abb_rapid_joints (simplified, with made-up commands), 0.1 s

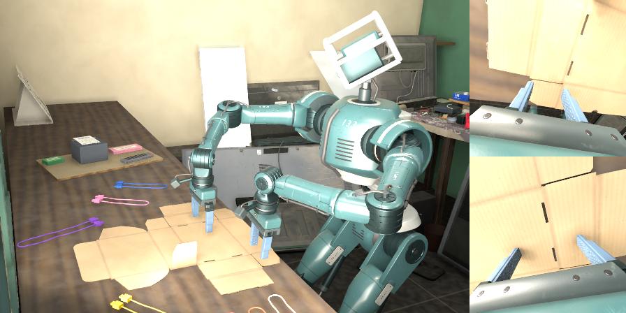R joints 90 25 -105 81 93 -76 54, 518 -113 815, 0 0 -100, 2 -100 0, 110. L joints 75 44 -81 105 -98 86 -119, 449 157 843, 3 -11 -99, 1 -99 11, 55. Torso joints 324. Base. Camera 1025 1261 1516, -39 -87 -31, -92 40 3
T_ROB_R: MoveAbsJ [90.2,24.7,-104.7,80.6,92.9,-75.7,54.5], v10, fine, tool0;
T_ROB_R: g_MoveTo 110.0;
T_ROB_L: MoveAbsJ [75.3,44.1,-80.5,105.3,-98.3,85.6,-119.4], v10, fine, tool0;
T_ROB_L: g_MoveTo 55.5;
Set_torso [323.7];
Set_base [0.0,0.0,0.0];

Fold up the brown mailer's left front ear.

T_ROB_R: MoveAbsJ [88.8,24.1,-105.4,79.3,92.3,-74.4,53.9], v80, fine, tool0;
T_ROB_L: MoveAbsJ [73.3,46.6,-82.2,109.3,-99.9,85.7,-118.1], v300, fine, tool0;
Set_torso [322.6];
Set_base [-0.1,-0.1,0.0];
